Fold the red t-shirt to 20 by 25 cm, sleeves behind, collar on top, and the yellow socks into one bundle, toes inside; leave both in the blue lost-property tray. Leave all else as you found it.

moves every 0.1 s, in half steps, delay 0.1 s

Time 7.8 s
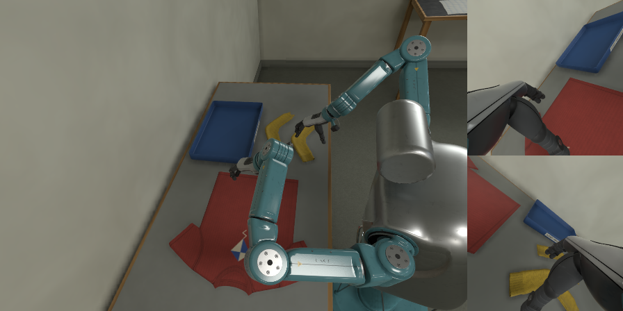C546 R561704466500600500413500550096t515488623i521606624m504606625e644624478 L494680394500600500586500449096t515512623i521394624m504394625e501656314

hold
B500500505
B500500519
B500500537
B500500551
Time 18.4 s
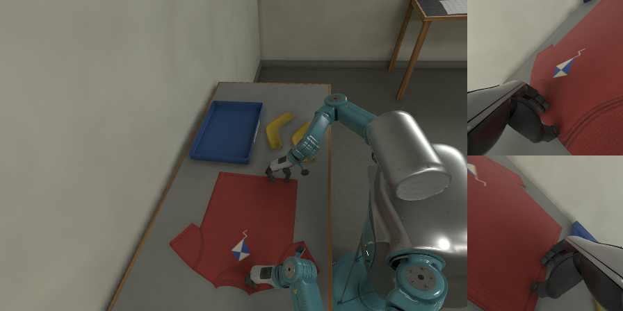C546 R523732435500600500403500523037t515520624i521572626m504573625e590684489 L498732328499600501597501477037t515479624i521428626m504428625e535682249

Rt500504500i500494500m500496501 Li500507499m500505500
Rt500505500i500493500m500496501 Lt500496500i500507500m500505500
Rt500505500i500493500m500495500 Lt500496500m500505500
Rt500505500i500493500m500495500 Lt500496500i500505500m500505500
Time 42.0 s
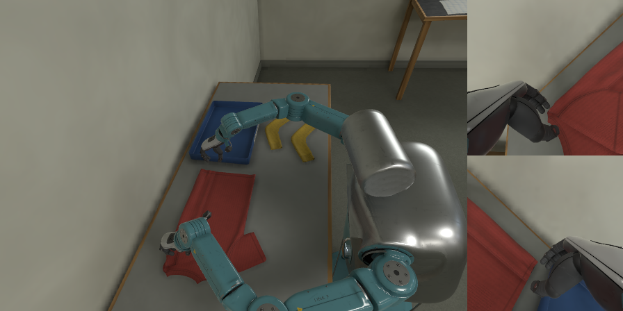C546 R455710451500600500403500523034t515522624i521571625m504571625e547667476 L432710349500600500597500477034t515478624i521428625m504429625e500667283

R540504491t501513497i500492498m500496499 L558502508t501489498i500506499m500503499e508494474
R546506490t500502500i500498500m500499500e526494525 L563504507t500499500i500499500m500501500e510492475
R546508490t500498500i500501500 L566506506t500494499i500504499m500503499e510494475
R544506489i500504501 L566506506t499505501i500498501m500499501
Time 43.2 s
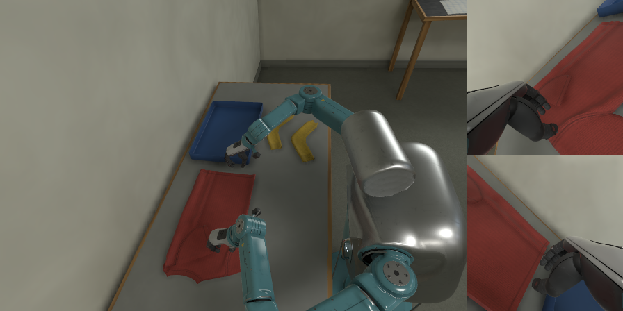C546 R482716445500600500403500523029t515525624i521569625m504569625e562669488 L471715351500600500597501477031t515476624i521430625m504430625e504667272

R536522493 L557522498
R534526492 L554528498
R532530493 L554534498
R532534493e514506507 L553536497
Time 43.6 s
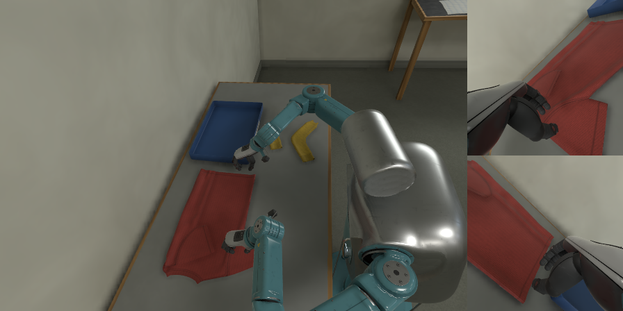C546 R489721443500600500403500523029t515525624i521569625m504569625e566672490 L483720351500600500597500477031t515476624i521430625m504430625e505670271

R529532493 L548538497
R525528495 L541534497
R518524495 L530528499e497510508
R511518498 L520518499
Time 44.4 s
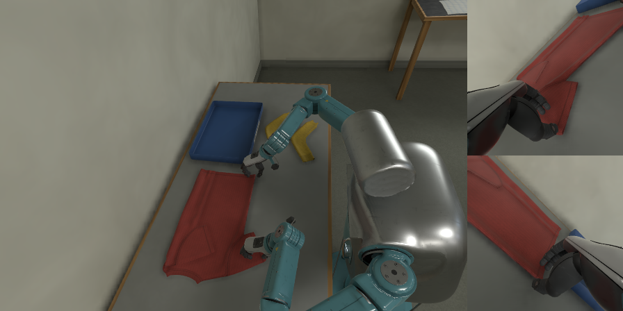C546 R496729442500600500403500523029t515525624i521569625m504569625e568674491 L494729350500600500597500477031t515476624i521430625m504430625e504674272

R500506500 L500506500
R497510501 L500510500
R497514501 L500514500
R498514499 L500512500
R498514499 L500512500
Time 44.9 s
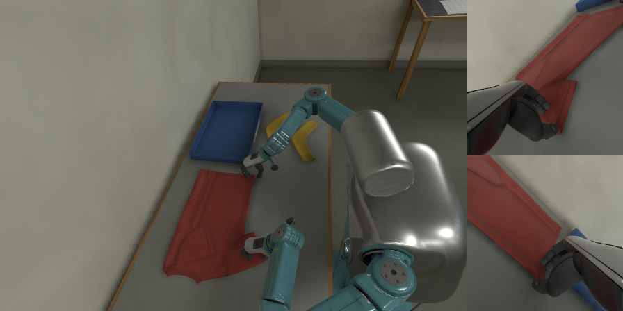C546 R496731442500600500403500523029t515525624i521569625m504569625e568675491 L494731350500600500597500477031t515476624i521430625m504430625e504676273

R498512499 L500512500
L500508500
R500504500
Rm500501500
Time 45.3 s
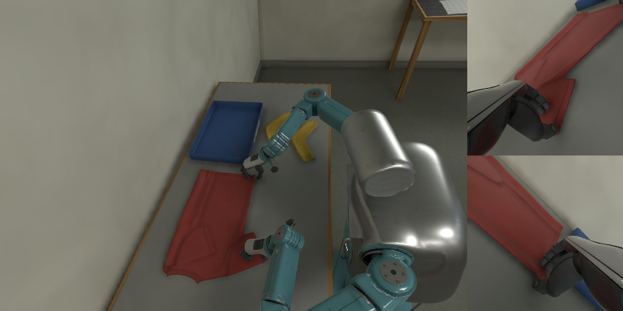C546 R495733441500600500403500523029t515525624i521569625m504569625e568676491 L494732350500600500597500477031t515476624i521430625m504430625e504677273

Lt501501500
hold
R499504502t500504500i500496500m500497500 L498504499t501495500i500505500m500505500
L497504501t500495500
R497504501i500496500m500497500 L497504501i500505500
R497504501t500503500i500496500m500497500 L497504501t500496500i500505500m500505500
R497504501t500503500i500496500m500497501 L497504501t500496500i500505500
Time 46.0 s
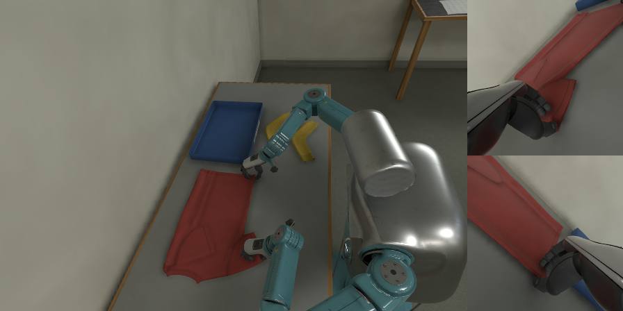C546 R495733442500600500403500523022t515528624i521565625m504565624e568676491 L494732351500600500597501477022t515472624i521435625m504435625e504677273

R497504501i500496500m500497501 L497504501i500505500m500505500
R497504501t500503500i500495500m500496500 L497506501t500496500i500505500m500505500
R497504501t500503500i500495500m500496500 L497506501t500496500i500505500m500505500
R497504501i500495500m500496500 L497504501t500496500i500506500m500505500
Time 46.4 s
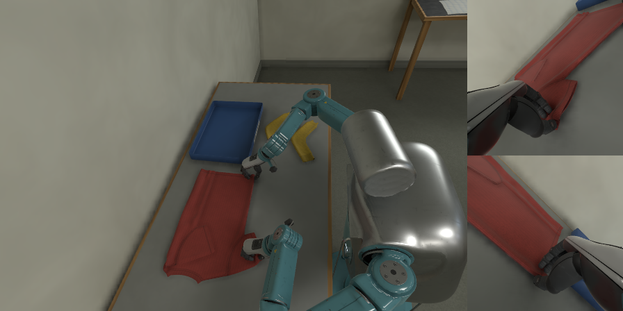C546 R494732442500600500403500523014t516532624i521561625m504561625e567676491 L493732351499600501597501477012t515468624i521440626m504441625e504677273

R497504501t499503500i500495500m500496500 L497506501498500499500t500496500i500506500m500505500
R497504501t499503500i500495500m500496500 L497506501t500496500i500506500m500505500
R497504501t500503501i500494500m500496501 L497506501t500495500i500506499m500505500
R497506501t500504500i500494499m500496500 Lt500495500i500507499m500505500
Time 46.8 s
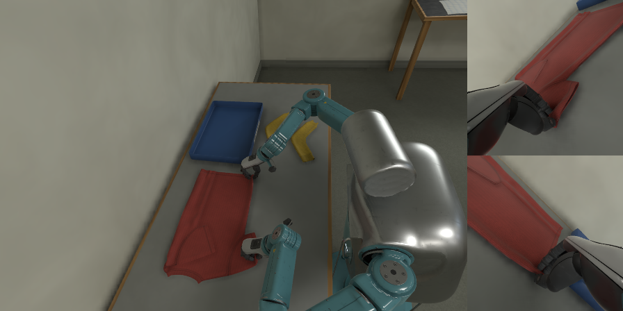C546 R493732442500600500403500523006t515535624i521556626m504556625e567676491 L492732351499600500597501477002t515464625i521446626m504446625e504677273

Rt500505500i500493499m500495500 L500506500t500494500i500506499m500505500
Rt500506500i500494499m500495500 Lt500498500m500505500
Rt500506500m500495500 Lt501484495i499511496m500505498
Rt500503499m500495500 Lt503470487i498519491m501509494
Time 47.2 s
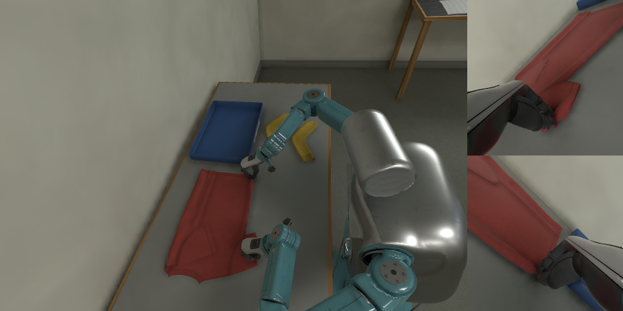C546 R493732442499600500403499523000t515536626i521551626m504552626e567676490 L492732351499600500597501477000t515463626i521449626m504451626e504677273

Rt501513496i499492497m500497498 L501506498t505461480i497525487m501512493
Rt503526490i498484493m500493496
Rt504538482i497477488m501490493
Rt505540480i497475487m501489494
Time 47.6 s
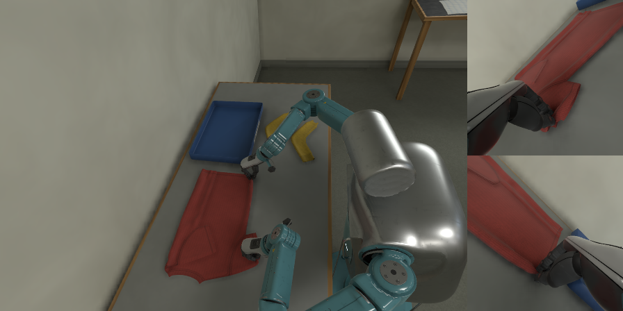C546 R493732442500600500403500523000t515537626i522550626m505550625e567676490 L492732351500600500597500477000t515462625i521449626m505453625e504677273

hold
hold
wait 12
R502502501 L498498499
R502500501 L496492499
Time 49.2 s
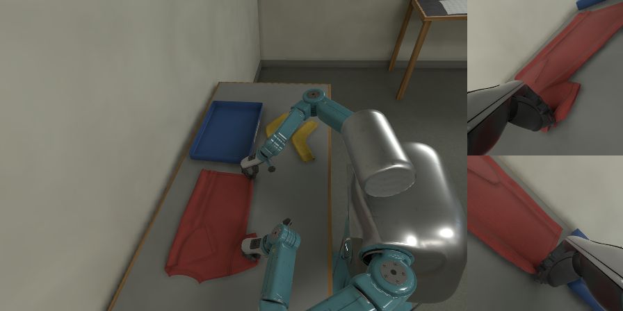C546 R493732442500600500403500523000t516537626i521550625m508549625e567676490 L492732351500600500597500477000t515462625i521449626m505453625e504676273

R499494502 L492480502
R497488501 L491470503
R496484502 L485464504e499474502
R494484501 L482462505e499472502
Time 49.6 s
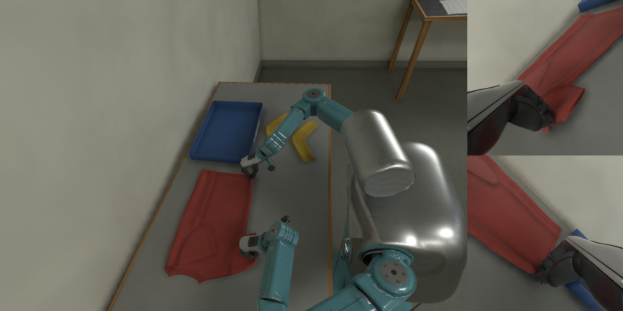C546 R493730442500600500403500523000t516537626i521550625m508549625e567675490 L489727351500600500597500477000t515462625i521449626m505453625e504673273

R494484501 L481462504e500476500
R494484501 L479464505
R493486503 L477468506
R492488502 L477470506
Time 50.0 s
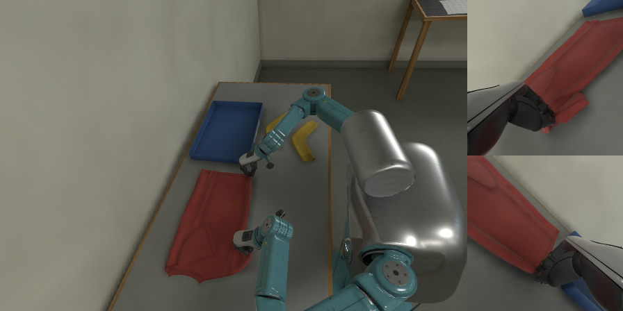C546 R491727443500600500403500523000t516537626i521550625m508549625e566674490 L485719353500600500597500477000t515462625i521449626m505453625e504669273

R489488502 L474470506
R489488502 L472472505
R489490502 L469472506
R489490502 L467474506
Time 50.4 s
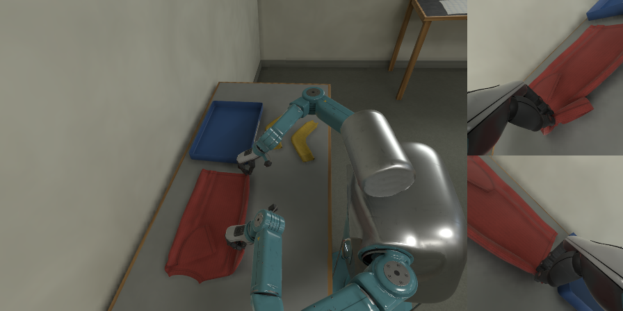C546 R489725443500600500403500523000t516537626i521550625m508549625e565673490 L479713354500600500597500477000t515462625i521449626m505453625e503666274

R488490504 L466476508
R486492503e493490495 L463478508
R486492503 L460478509
R485492504 L460480509
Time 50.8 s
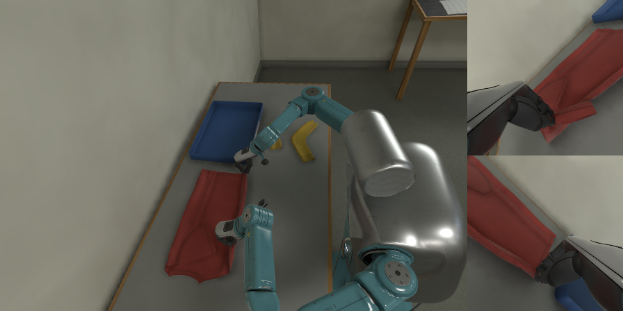C546 R486723444500600500403500523000t516537626i521550625m508549625e564671489 L471708355500600500597500477000t515462625i521449626m505453625e503664277

R485494504 L463484508
R486496503 L466488508
R490498500 L472490505e498490506
R493498503 L481494504
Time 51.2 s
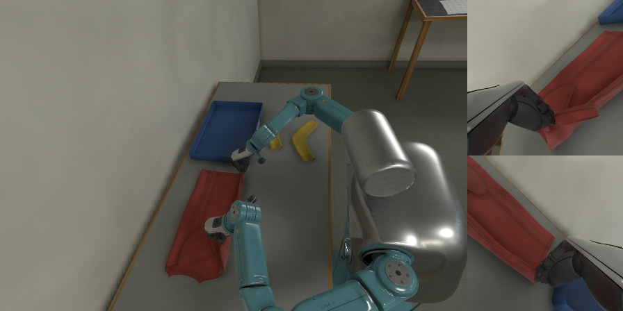C546 R484722444500600500403500523000t516537626i521550625m508549625e562671488 L464705357500600500597500477000t515462625i521449626m505453625e502663279

hold
hold
R500500500
hold
hold
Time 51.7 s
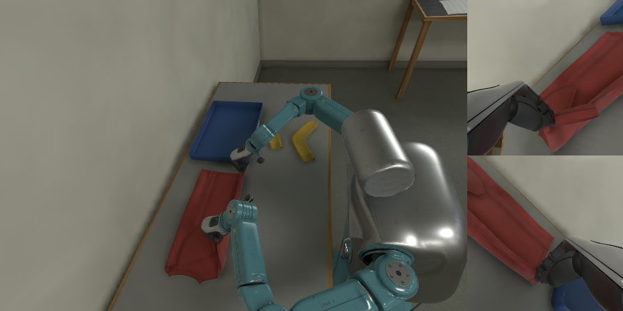C546 R483721444500600500403500523000t516537626i521550625m508549625e562671488 L463705357500600500597500477000t515462625i521449626m505453625e502662280

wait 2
R497502501 L494502501
R494502501499500497500 L486504503499500497500
R492502502499500494500 L478508504
R489502502498500492500 L471510507499500497500
R489502502498500489500 L467514509499500494500
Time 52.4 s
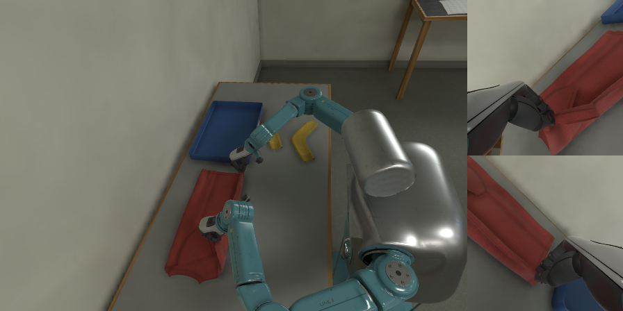C546 R482722445503600499403503523000t516537625i521550625m508550625e560671487 L460706358501600499597499477000t515462625i521449626m505453625e501663282

R488504504498500489500 L464518510499500494500
R485506504498500489500 L463520508499500494500
R486506503498500489500 L463520508499500494500
R486506503498500489500 L464520507
